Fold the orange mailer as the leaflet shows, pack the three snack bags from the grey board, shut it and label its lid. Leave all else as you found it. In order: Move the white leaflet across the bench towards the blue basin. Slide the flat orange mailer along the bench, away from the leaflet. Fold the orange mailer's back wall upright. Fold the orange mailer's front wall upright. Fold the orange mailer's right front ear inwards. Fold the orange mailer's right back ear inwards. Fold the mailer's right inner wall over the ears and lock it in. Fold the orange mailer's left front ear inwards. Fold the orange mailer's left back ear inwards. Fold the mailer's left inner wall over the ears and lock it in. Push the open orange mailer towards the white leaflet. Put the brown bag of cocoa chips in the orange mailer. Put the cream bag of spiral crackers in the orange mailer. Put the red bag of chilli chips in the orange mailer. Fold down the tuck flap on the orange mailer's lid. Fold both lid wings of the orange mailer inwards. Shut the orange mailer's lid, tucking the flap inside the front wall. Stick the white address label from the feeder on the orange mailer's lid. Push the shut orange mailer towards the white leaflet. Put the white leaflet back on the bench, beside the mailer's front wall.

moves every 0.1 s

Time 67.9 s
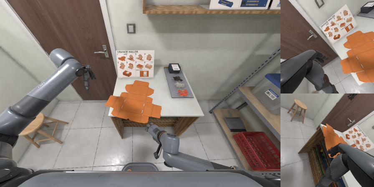C550 R523673301511599509439499580096t517490623i529604624m506604624r482604621e609603236 L422608364501599486506486401096t517513622i529394623m506393624r482393621e386583267 E500550

Lt500505498i501493497m500497498r500499500
Lt500513494i502485492m500489494r499493497
Lt500520488i502483489m500481488r499489493
Lt500518488i502482487m500481487r498482487
Li502487489m500488490r499487490
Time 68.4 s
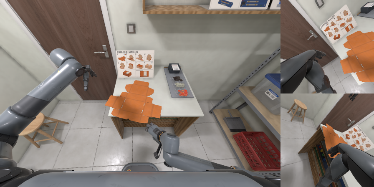C550 R523673302511599509439499580096t517490623i529604624m506604624r482604621e609603236 L422608364501599486506486401096t516534610i531375613m506373612r480377611e385583267 E500550

Lt500505495m500494494
Li500497495m500497497r499494495
hold
hold
R502483515499506500500t500496499i500503499m500504500r500504500 L509494515499505501500t501496502i499506505m500505504r501506505
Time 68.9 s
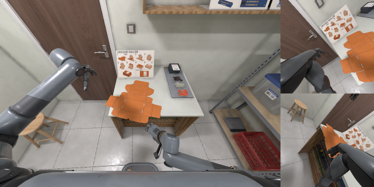C550 R523673302511599508440500580096t517490623i529604624m506604624r482604621e609603236 L422608365501599486505486401096t516537607i532371606m506369608r480370605e386583268 E500550

R504466530497511501500i500504499m500505500 L517487530498509501500t500493507i499512510m500510509r501512510
R505459537496513501500 L521484538498511502500t500488509m500512510r501513510
R506461537496514500500 L521486538498511502500t500487509i499511509m500512509r501513509
R506460536496514500500 L521484536498511502500t500488506i499511508m500513508r501512507
R505459534497513501500e493499531 L520483533498511501500i499508505m500506504r501506503
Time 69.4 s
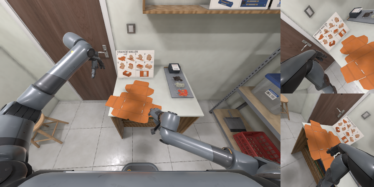C550 R526651321510600499462505592096t517486621i529605624m506608624r482608621e607604247 L433600383494598482485481403096t517520618i530388621m506387622r482390619e397577287 E500550

R505458535497513501500 L520483534499511501500i499507503m500506503r500504502
R506460535497514500500 L518486533499510502500t500498501
R506461536496514500500 L512491521500506501500t500499501m500501500
R505460536496513500500 Lt500497500i500505502m500504501
R504459535497513500500 L499500500501500500500t500500499i500500501m500501501
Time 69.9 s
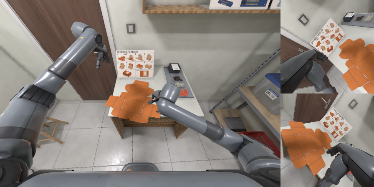C550 R528632337507599491484510598096t517486621i529605624m506609624r482608621e600603265 L439595394490598481474479406096t517516621i529393623m506391623r482392620e408570300 E500550

R504458534497514500500 Lt500494502i500501500m500501500
R505460534497514500500 Lt500487504i500504501m500501500
R506460536497513501500 Lt500481505i500507502m500504500
R507461536497513501500 Lt500504499i501495498m500499500
R506460535497514500500e481476535
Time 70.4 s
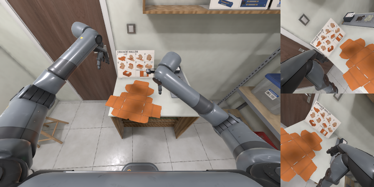C550 R531610356503598483509517598096t517486621i529605624m506608624r482608621e589597285 L439595394490598481474479406088t517503624i528402626m506394624r482392620e409570300 E500550

R505460535497514500500
R505462532497513500500e485469530
R503476520e493478518
R502491507500503500500e500491506
hold
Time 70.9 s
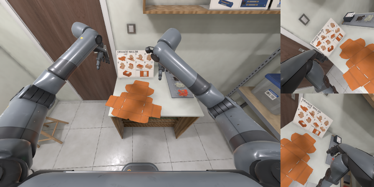C550 R533595369499598478526522594096t517486621i529605624m506609624r482608621e584585298 L439595394491598481474479406096t517514621i529397624m506392624r482392620e409570300 E500550

hold
hold
hold
L499501500
R500503500 L500503500
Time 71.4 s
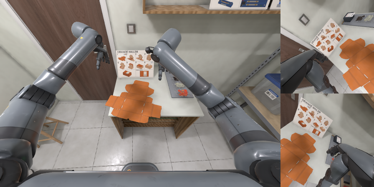C550 R533595369499598478526521594096t517486621i529605624m506609624r482608621e584585298 L439595394491598481474479406096t517514621i529397624m506392624r482392620e409570300 E500550

R501507500e500508499 L500507500e499506500
R501511500e500513500 L501511499e499511500
R500515500e500516500 L500515500e500515500
R499517501e500517500 L500517500e500517500
R499522500e501521499 L500521500e500520500
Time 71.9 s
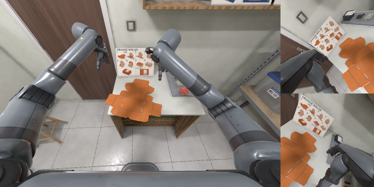C550 R533596369499598478526521594096t517486621i529605624m506609624r482608621e584584297 L439596394491598481474479406096t517514621i529397624m506392624r482392620e408569300 E500550

R500524500e501523499 L500524500e500523500
R501525500e501524498 L500525500e500524500
R500524500e500523499 L500524500e500523500
R500523499e500523499 L500523500e500522500
R500521499e500522499 L500522499e500521500
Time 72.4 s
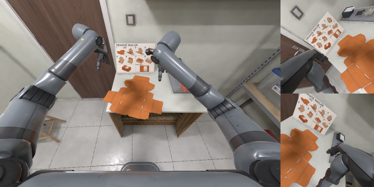C550 R533597369499598478526521594096t517486621i529605624m506609624r482608621e584585297 L439597394490598481474479406096t517514621i529397624m506392624r482392620e408569300 E500550

R500519500e500520500 L500520499e500520500
R500519500e500519500 L500519500e500520500
R500519500e501520500 L500519500e500520500
R500520500e501521500 L500520500e500521500
R500522500e500522500 L500521500e500522500
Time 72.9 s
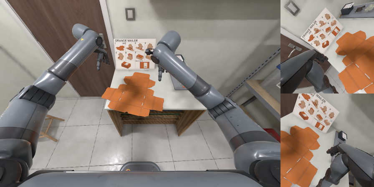C550 R533597369499598478526521594096t517486621i529605624m506609624r482608621e584584297 L439597394490598481474479406096t517514621i529397624m506392624r482392620e408569300 E500550

R500521500e500522500 L500521500e500521500
R500521500e500522500 L500522499e500521500
R500521499e500521500 L500521499e500521500
R500520499e501521500 L500520500e500520500
R500521500e500521500 L500521500e501521500
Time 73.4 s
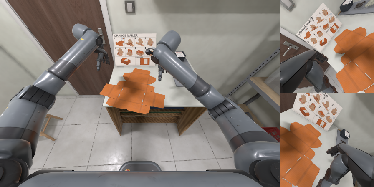C550 R533597369499598478526521594096t517486621i529605624m506609624r482608621e584585297 L439597394490598481474479406096t517514621i529397624m506392624r482392620e408569300 E500550

R500521500e500521500 L500521500e501521500
R500520500e500521500 L500520500e500520500
R500520500e501521500 L500520500e500521500
R500522500e500522500 L500522499e500522500
R500521500e500522500 L500521499e500521500
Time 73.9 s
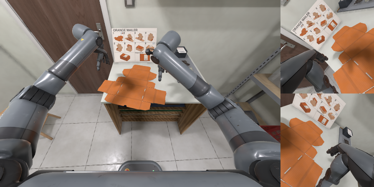C550 R533597369499598478526521594096t517486621i529605624m506609624r482608621e584585297 L439597394490598481474479406096t517514621i529396624m506392624r482392620e408569300 E500550

R500521500e500521500 L500521500e500521500
R500521500e501521500 L500521500e501521500
R500521499e501521499 L500521500e500521500
R500520499e500521500 L500520500e500520500
R500520500e500521500 L500520500e500520500
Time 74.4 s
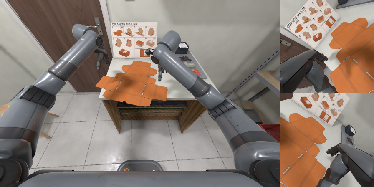C550 R533597369499598478526521594096t517486621i529605624m506609624r482608621e584585297 L439597394490598481474479406096t517514621i529396624m506392624r482392620e408569300 E500550

R500520500e500521500 L500520500e500521500
R500520500e500521500 L500520500e500521500
R500521500e500521500 L500521499e500521500
R500520500e500521500 L500520499e500520500
R500521500e500521500 L500520500e500520500
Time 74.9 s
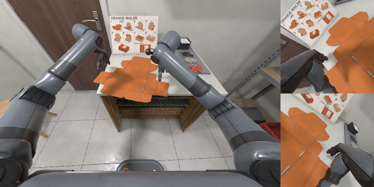C550 R533597369499598478526521594096t517486621i529605624m506609624r482608621e584585297 L439597394490598481474479406096t517514621i529396624m506392624r482392620e408569300 E500550

R500519500e500521500 L500519500e501520501
R500517500e500519501 L500517500e501519501
R500513500e500516502 L500513500e500516501
R500509499e500512501 L500509500e500512501
R500505499 L500505500
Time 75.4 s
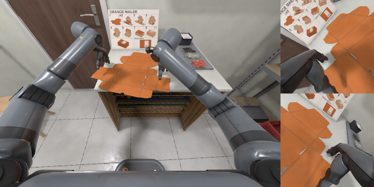C550 R533595369499598478526521594096t517486621i529605624m506609624r482608621e584585298 L439595394491598481474479406096t517514621i529396624m506392624r482392620e408570300 E500550

hold
L500501499
R500501500
L500501500
hold
R501504499 L502503500
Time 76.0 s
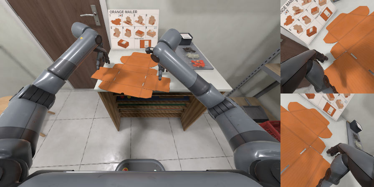C550 R533595369499598478526521594096t517486621i529605624m506609624r482608621e584585297 L439595394490598481474479406096t517514621i529396624m506392624r482392620e408570300 E500550

R502514497501499500500 L504513498
R501520495 L506520496
R497516494 L506516494
R494508493 L506508491500500500500
R496504492500498500500 L506504485500499500500
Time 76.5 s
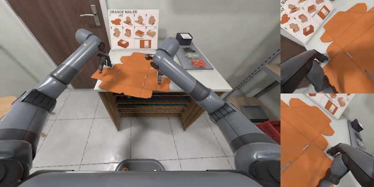C550 R533602367499598480525520595096t517486621i529605624m506610624r482608621e585589295 L442601392490598482475480405096t517514621i529396624m506391623r482392620e407574298 E500550

R501503492499496500500m500498500 L508504479499497500500m500501501
R510503494498494500500m500496500 L511503473498494500500m500502501
R517503494498492501500 L514503468498492500500i500497499
R521503495499492501500m500497501 L516504467498492500500m500504501
R522502497499491500500m500498501 L517504467498491500500i500497498
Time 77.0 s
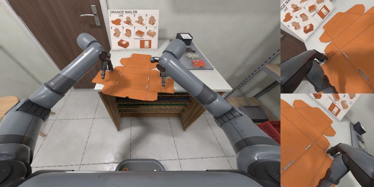C550 R538602363501598480514519597096t517486621i529605624m506608623r482608621e591590290 L448601378493598482485481403096t517514621i529393623m506390623r482392620e402579291 E500550

R521502498498491499500m500498501 L518504468498491500500m500505502
R519502498498492500500m500499501 L517503471498492500500
R516503499499494500500 L514503476497494500500
R512503499499495500500m500500501 L510504482497495500500m500504501
L505504491i500497498
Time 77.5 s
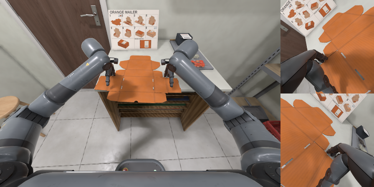C550 R547602363504598481500519598096t517486621i529606624m506607624r482608621e597590286 L455601365495598481499481402096t517514621i529394623m506392624r482392620e400584288 E500550

R503503500 Li500497498
Rm500501500 Li500496497
Li500496497m500502500
L500503500i501494496
L498498502i501493496
Rm500501500 L496494506498501501500i501493495
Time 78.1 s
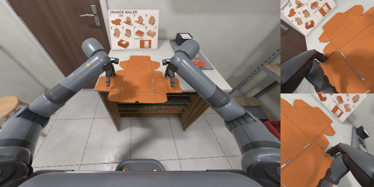C550 R547602362504598481500519598096t516486621i529606624m506607624r482608621e598590285 L456601364496598480499480402096t517514621i529393623m506393624r482392620e401584288 E500550

L493495510499503503500i501494496m500501500
Rm500502500 L493498511500504505500i500501500m500498500
L495504509500503504500i500504503
L497506505500502502500
L499506499
